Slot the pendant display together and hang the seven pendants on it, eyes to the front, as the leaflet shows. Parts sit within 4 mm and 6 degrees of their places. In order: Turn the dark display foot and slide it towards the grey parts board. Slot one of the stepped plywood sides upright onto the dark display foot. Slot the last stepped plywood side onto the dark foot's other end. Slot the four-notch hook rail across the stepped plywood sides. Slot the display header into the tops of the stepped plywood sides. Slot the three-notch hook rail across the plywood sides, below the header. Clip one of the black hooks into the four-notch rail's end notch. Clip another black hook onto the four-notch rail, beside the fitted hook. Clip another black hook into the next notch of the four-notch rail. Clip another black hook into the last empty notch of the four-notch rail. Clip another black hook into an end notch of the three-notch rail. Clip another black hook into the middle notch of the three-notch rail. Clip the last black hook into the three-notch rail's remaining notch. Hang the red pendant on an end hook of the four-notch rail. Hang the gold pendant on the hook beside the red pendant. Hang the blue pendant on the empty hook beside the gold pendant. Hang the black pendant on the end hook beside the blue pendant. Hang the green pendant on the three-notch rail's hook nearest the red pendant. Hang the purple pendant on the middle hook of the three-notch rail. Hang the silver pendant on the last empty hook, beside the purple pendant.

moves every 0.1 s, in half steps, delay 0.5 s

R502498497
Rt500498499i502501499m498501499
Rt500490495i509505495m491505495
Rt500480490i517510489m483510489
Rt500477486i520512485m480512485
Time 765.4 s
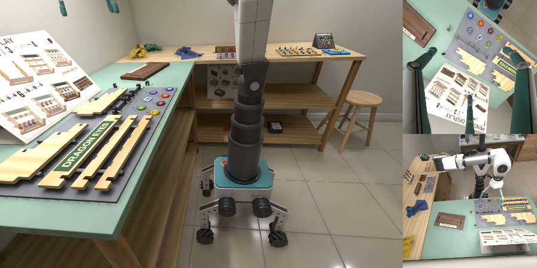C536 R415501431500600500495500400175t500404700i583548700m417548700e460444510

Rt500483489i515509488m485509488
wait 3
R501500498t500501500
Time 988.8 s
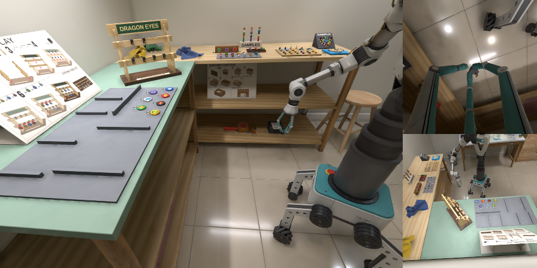C536 R632683510493600496418492444013t500487700i511506700m489506700e713562507

hold
hold
hold
R484480502495498497500
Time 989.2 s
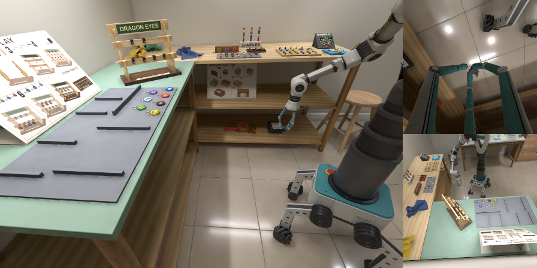C536 R633678510494600497417493444013t500487700i511506700m489506700e713558505

R467462506493496493500
R437434510489494485500i492500498
R415412515487490479500
R395392516488488475500m508499497
R383378515492486473500i492499497
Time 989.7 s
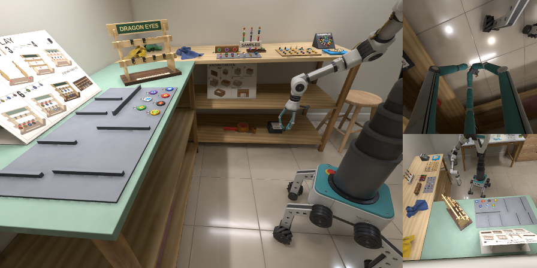C536 R633678509494600497418493444013t500487700i511506700m489507700e712558504

R377368513500484471500
R378362512510480471500
R381360508521476473500
R386358507529472479500
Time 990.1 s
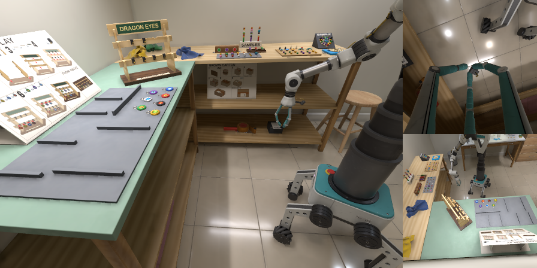C536 R624669511502600491419496441014t500487700i511507700m488507700e700558508

R391356508537468484500i492498498m508500498e369436522
R395354508543462490500e380410534
R401352510547458495500e389384545
R412350512549454499500e405372547
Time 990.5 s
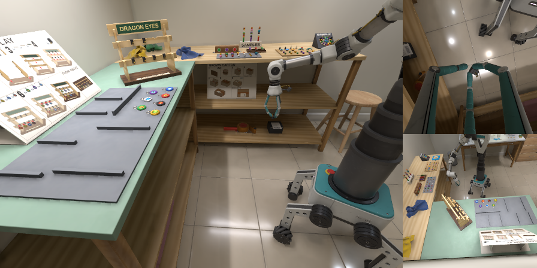C536 R606649513517598492425508434013t500487700i511507699m489506699e677554511

R422348515548450504500m508499498e422366544
R431346516547448505500e437362539
R439344519546448507500e449356536
R445342521544448506500e458358530
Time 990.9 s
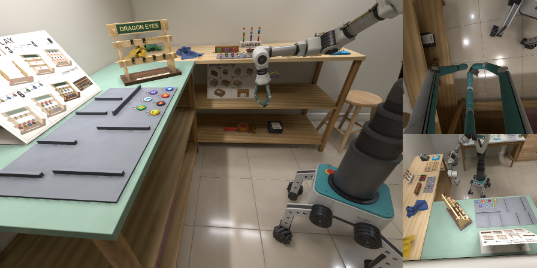C536 R589627516525596515439527425013t500487700i511507699m489507699e658543516

R453338519543450505500e469358525
R460336519542454502500e476356518
R470334516544460499500e476352508
R477332513546466497500e470334494
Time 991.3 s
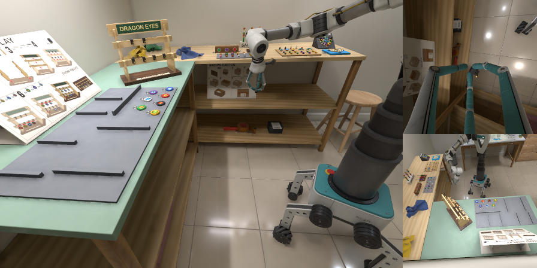C536 R576604521515588544459546421013t500487700i511507699m489507699e646521522

R484332509548472494500i492498498m509498499e459318472
R490330508552476492500e458306455
R496328509553480490500
R499330512550480491500e492358458
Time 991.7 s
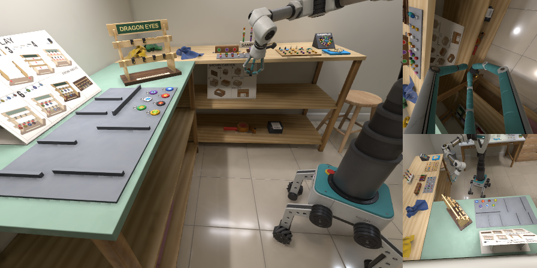C536 R567578525497576565478563426013t500487700i511507699m489507699e641499525

R500340514541478489500m508499497
R499356519531476490500
R500384517520478492500i491498498
R501414513513480495500i491498497m508499497
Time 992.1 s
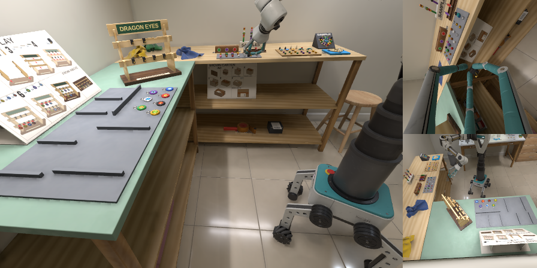C536 R563551528487557581491581442013t500487700i512507700m489506701e635471520

R501448506
hold
Ri491498497m508499497
hold
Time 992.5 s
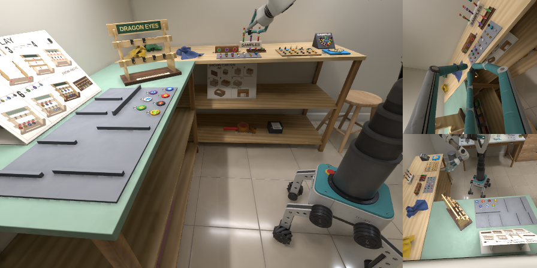C536 R563526532479539590502592460013t500487700i512507700m489506700e640454518

hold
R499498497m508499497
Ri491499497
hold
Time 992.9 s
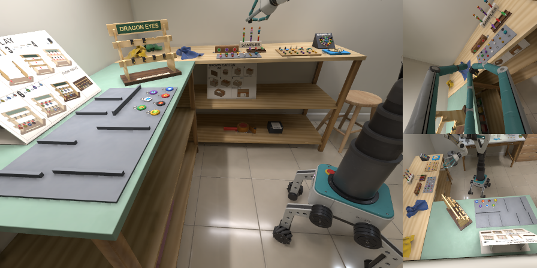C536 R562518533473536589506593464013t500487700i511506700m489507700e644451518

R501498496
R501500496
hold
R501498496
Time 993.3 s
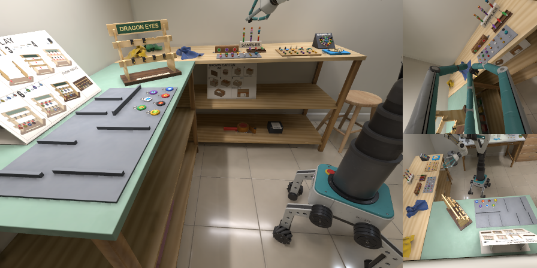C536 R562518533473536589506593465013t500487700i511506699m489507699e643451518

hold
Ri492499498m509498498
hold
Ri492500498
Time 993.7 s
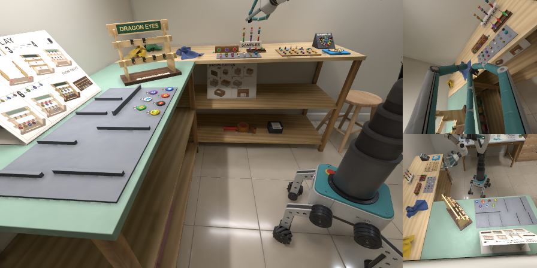C536 R562518533473536589506593465013t500487700i511506699m488507699e643451518

hold
hold
B504503502
B512509505
Rm509498497 B521516509
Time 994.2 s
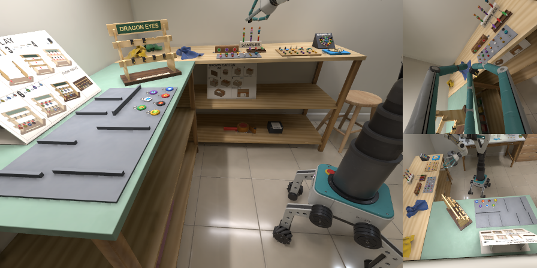C536 R562518533473536589506593465013t500487700i511506699m489506700e643451518

B529523513
B537529517
B544533520
B549536522
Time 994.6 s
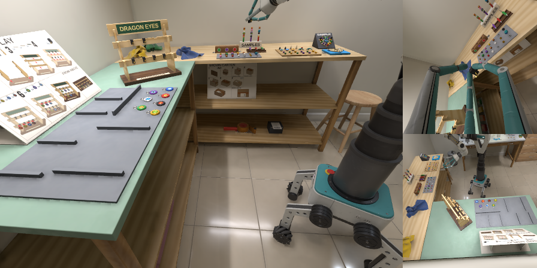C536 R561518533472536589506593465013t500487700i511507700m488506700e640451518

Rm510499497 B552539523
B554540524
B554541525
B553540524
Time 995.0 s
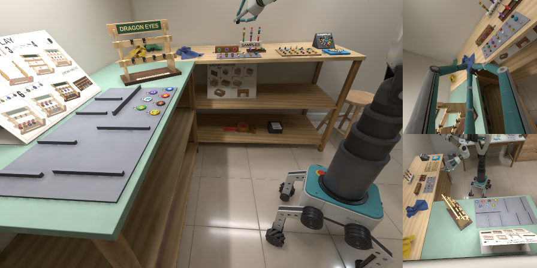C536 R538518526469536588507593465013t500487700i511507700m489506699e614451514

B550538523
B546534521
B540530518
B533525515
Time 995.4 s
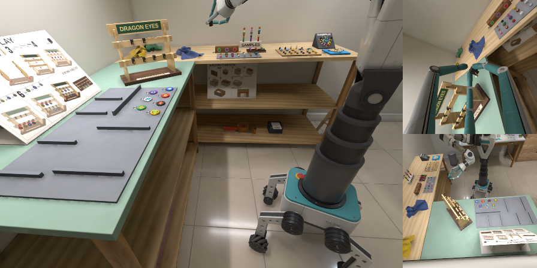C536 R501518514463536586510593466013t500487700i511507700m489506699e578451507

B525519511
B516512507
B507505503
Ri492499497
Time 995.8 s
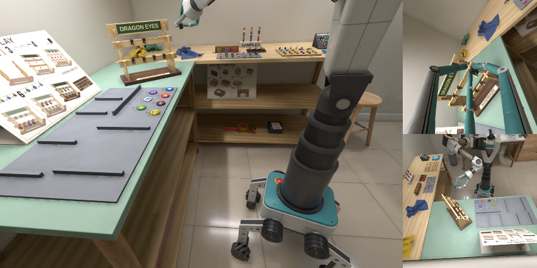C536 R468518500457536583512593466013t500487700i511507700m489506699e547451500

hold
hold
hold
Rm509499498
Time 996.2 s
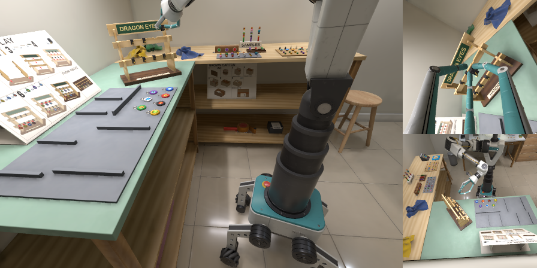C536 R453518493455536582513593467013t500487700i511507700m489506699e536451496

hold
hold
R501498496
hold
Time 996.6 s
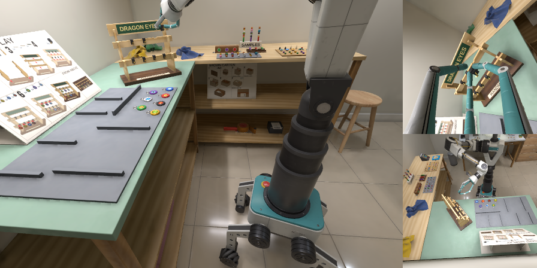C536 R454518494455536582513593466013t500487700i512507699m489506699e536451497

hold
R492496509497496501500
R480494523497494501500i491499498
R462492542503498502500
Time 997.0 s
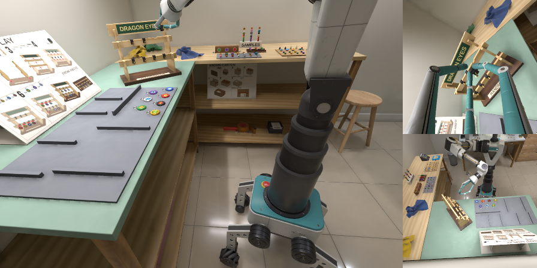C536 R453518494455536582513593467013t500487700i512507699m489506700e536451496

R448492559511504505500i491498498
R442500572525506510500
R444512578534504514500m509500497
R458532573534500514500e470538491
R469548563530494513500e473544496
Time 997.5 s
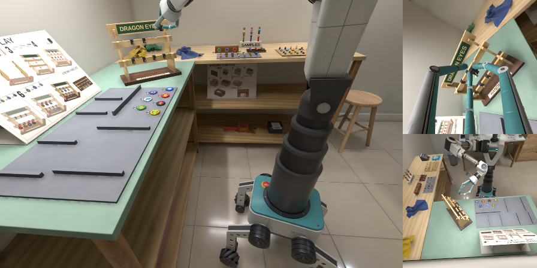C536 R451518496454536581514593466013t500487700i512507699m489506700e537451498

R481548545522490510500m509499497
R490540532514490507500
R496524517
R500512507
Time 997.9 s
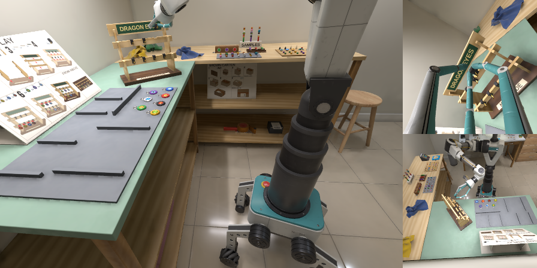C536 R443518507454524586508597477013t500487700i512507700m489507700e533456496

Ri490498497
hold
hold
hold
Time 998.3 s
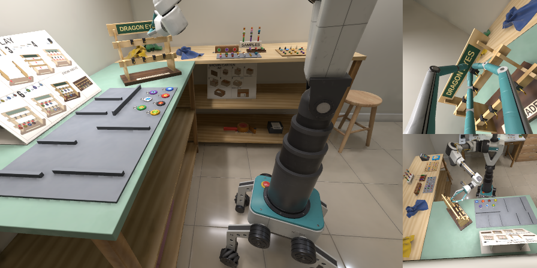C536 R439524515450512586504599489013t500487700i512507700m489507699e531461497

Rm508498497
hold
hold
hold
hold
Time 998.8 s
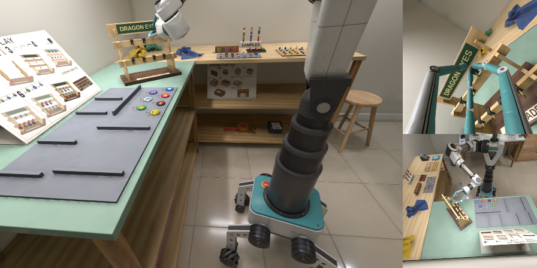C536 R439525516449511585503599490013t500487700i512507700m489507699e531461497

R502496497
hold
Rm509499498
R501496498i490499496
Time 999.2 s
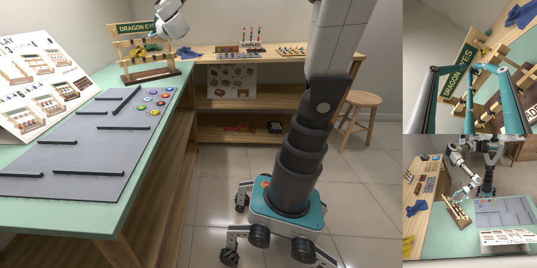C536 R439525516449511585503599490013t500487700i511506700m489506699e531461497

hold
R501496498
Ri491499497
R502496497502502501500
R501500496502506501500
R502504494502508501500i491499498
R500510493500508500500
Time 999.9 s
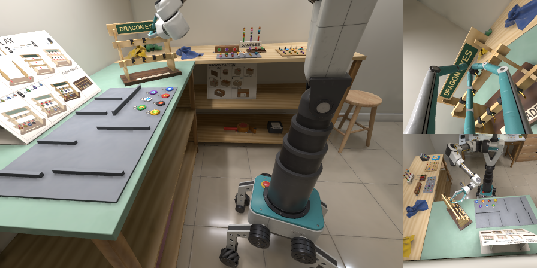C536 R439525516449511585503599489013t500487700i511506699m488507700e531461497

R502514494500506500500
R501518496i491499498m510499497
R501520496
R502516497
